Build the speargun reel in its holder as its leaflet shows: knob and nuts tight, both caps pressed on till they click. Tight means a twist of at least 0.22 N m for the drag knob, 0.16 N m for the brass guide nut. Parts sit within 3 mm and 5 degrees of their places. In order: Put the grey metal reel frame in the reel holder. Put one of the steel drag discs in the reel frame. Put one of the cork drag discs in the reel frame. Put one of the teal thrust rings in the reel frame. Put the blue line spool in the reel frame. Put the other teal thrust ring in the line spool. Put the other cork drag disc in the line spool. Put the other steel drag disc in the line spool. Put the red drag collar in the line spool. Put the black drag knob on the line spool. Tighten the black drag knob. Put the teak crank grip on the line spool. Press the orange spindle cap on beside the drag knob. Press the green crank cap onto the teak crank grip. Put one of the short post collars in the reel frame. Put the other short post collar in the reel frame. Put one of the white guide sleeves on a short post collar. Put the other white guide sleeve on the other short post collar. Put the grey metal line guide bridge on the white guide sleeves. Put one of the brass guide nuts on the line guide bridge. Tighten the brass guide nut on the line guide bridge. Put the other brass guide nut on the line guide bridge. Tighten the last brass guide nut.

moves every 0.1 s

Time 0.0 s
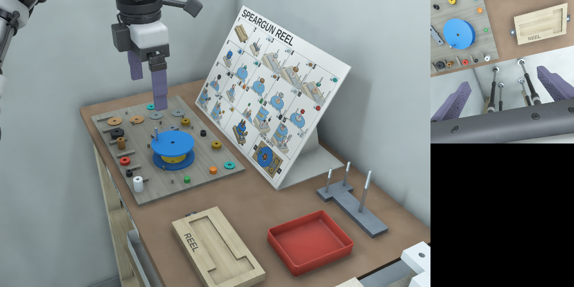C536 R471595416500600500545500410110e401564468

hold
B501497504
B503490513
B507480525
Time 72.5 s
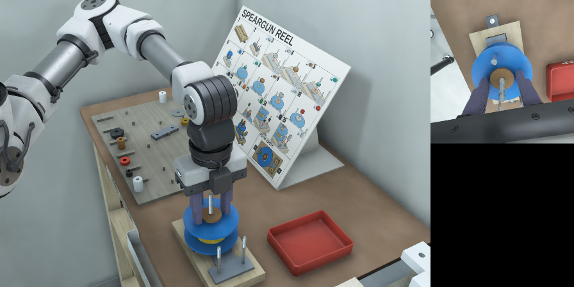C536 R498642390500600500590500544045e443580463

R500486500
R500471501500500500505
R499459504
R498459510
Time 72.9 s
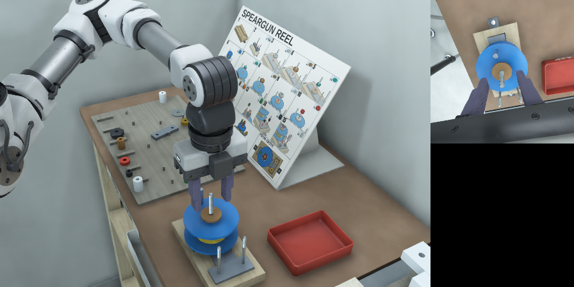C536 R498632391501600500590500544050e442576462

R494474527
R490493545
R487506558
R486510562
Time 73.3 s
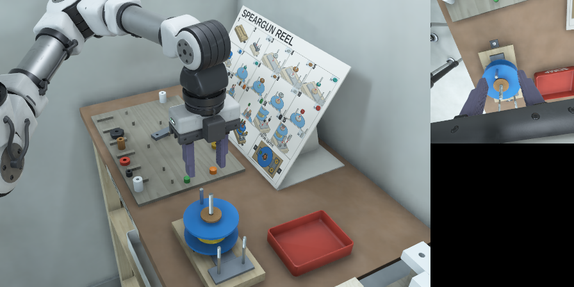C536 R495627406501600499590500544050e428578467

R485511564
R485511564
R485511564
R486511564
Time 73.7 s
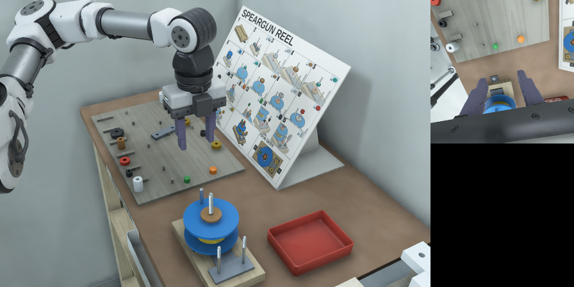C536 R490630429500600499590500544050e408587471

R486511564
R486511564
R486511564501499500500
R486511564
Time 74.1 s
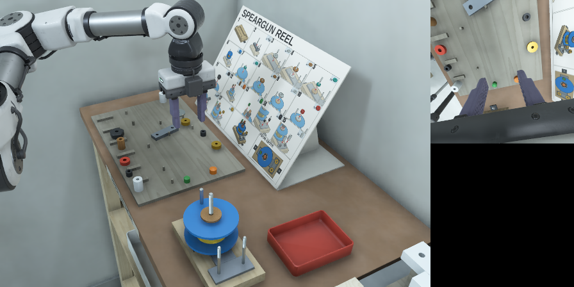C536 R485635458500600499589500545050e396593471

R485511564
R485511564
R486511564
R487511564
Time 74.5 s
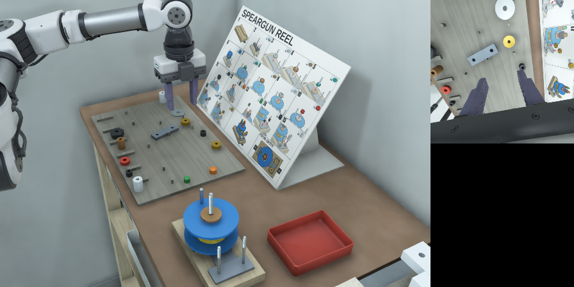C536 R479640484500600499589500545050e391596471

R487513561
R488515556
R492519539
R497522520
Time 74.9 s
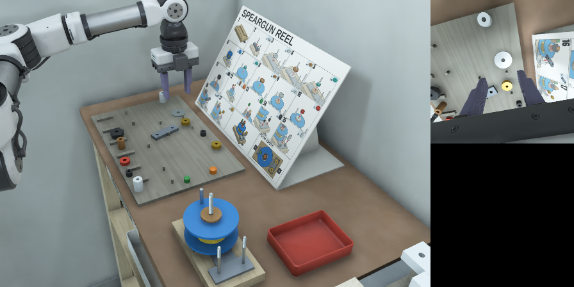C536 R475646506500600499589500545050e392599471

R500516506
hold
hold
hold
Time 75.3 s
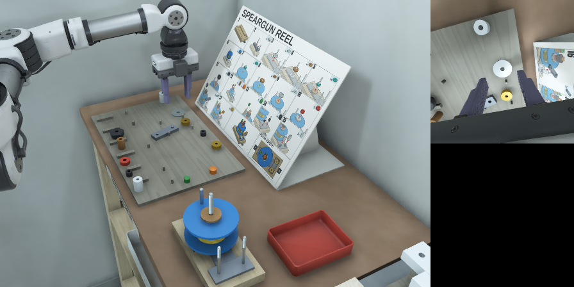C536 R474650508500600500589500545050e392601471

R501500500
hold
hold
R501500500
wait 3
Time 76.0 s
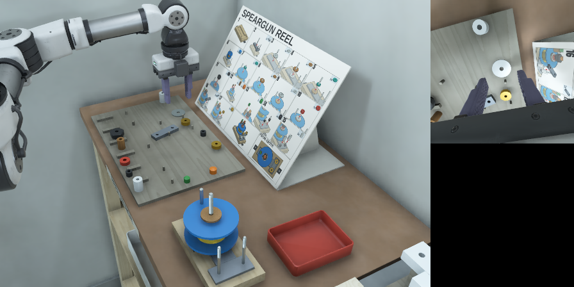C536 R475650508500600500589500545050e392601471

R500513500
R500526501501500500500e500517501
R500530501e499518500
R500523500
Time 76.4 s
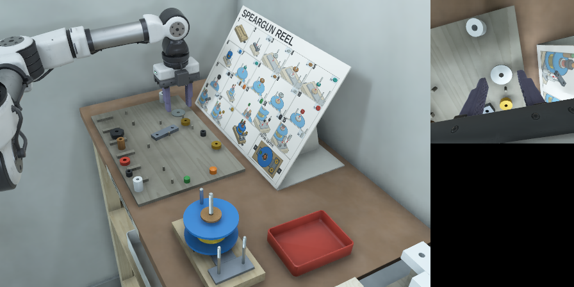C536 R475658508500600501589499545050e392606471

R500512500
hold
R500501500
R500500500500500500460
R500500500500500500460
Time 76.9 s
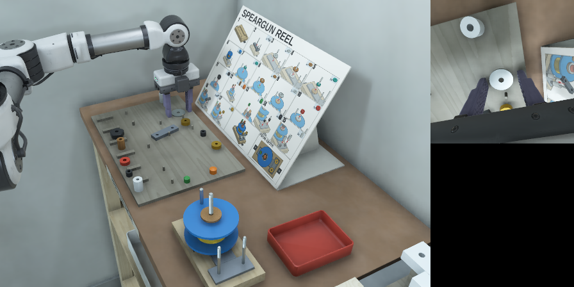C536 R475661508500600501589499545050e392607471

R500500500500500500460
R500500500500500500460
R500500500500500500490
R500500500500500500490
R500500500500500500490
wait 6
R499500500
hold
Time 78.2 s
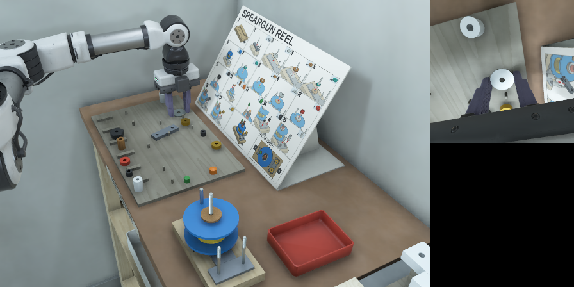C536 R475661508500600501589499545037e392607471

hold
hold
R500486500
R501473496
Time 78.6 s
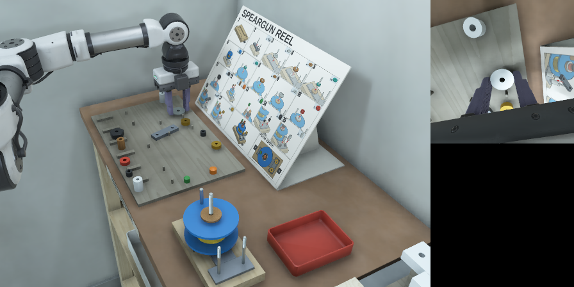C536 R475657508500600501589499545037e391606471

R504466481
R508470463
R511476449
R513481441
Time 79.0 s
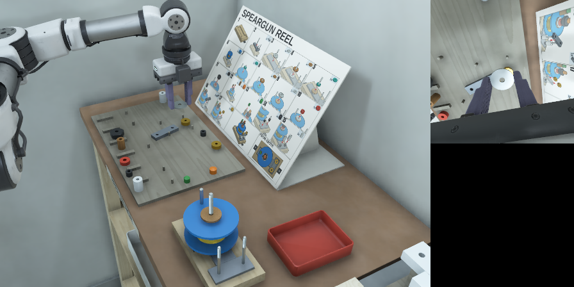C536 R478646492500600501589499545037e390600471

R514484437
R514484437
R513485437
R513484436e514492502
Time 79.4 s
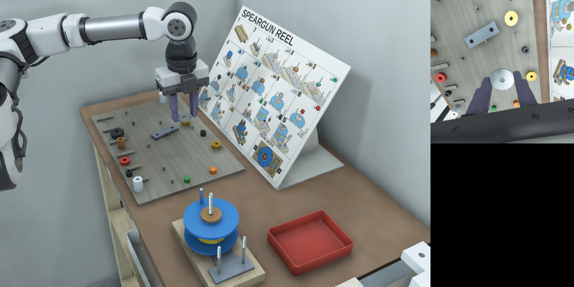C536 R482641470500600501589499545037e392596471

R514484436e519491503
R514484437e524489503
R514484437
R514485437
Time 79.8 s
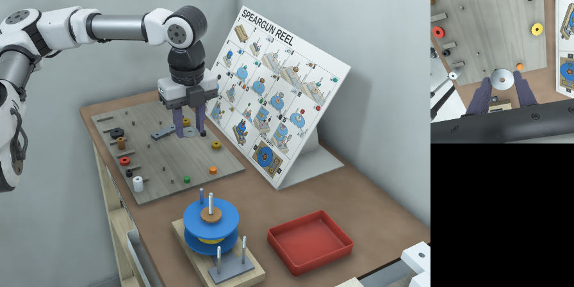C536 R487634442500600501589499545037e401591472

R514484437499501499500
R514484437
R514484436
R514485437
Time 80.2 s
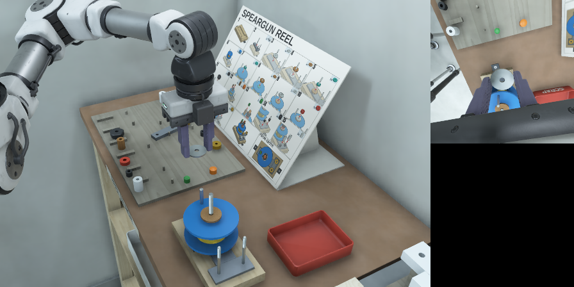C536 R492627416501600501590499544037e417583470

R513485439
R512487445
R509497460
R506506476
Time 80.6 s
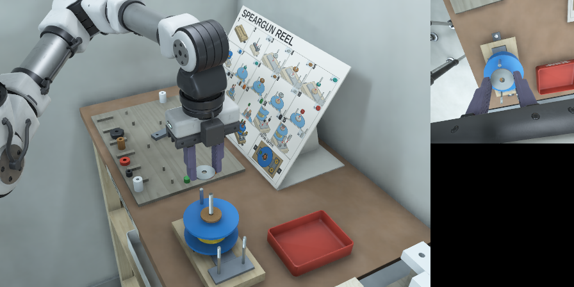C536 R495624396501600501590499544037e434575464

R502508490
hold
hold
hold
R504503494
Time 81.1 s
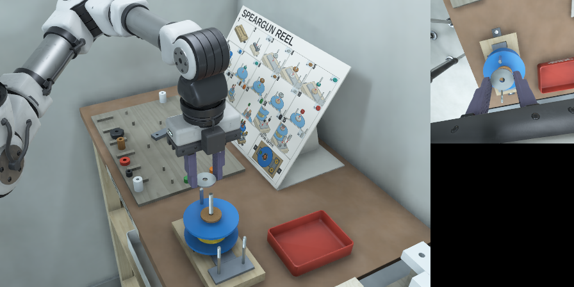C536 R496626395501600501590499544037e436575464

R507506488
R507508487499500500500
R505509492
R502508496
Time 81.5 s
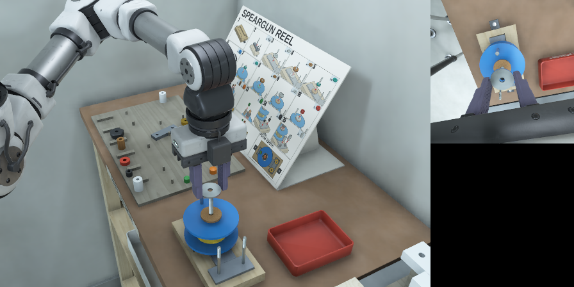C536 R498629391501600500590499545037e441576462

R501507498
R500505500
R500502500
hold
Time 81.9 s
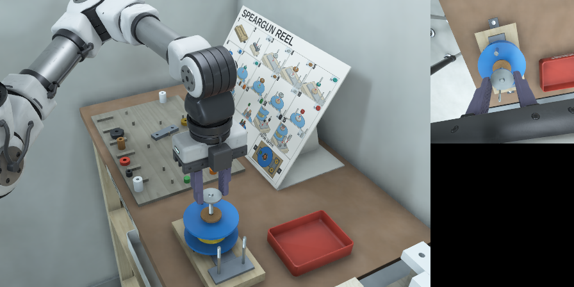C536 R498631390501600499590499544037e442576462

hold
hold
R500514500
R500526500
R500529500
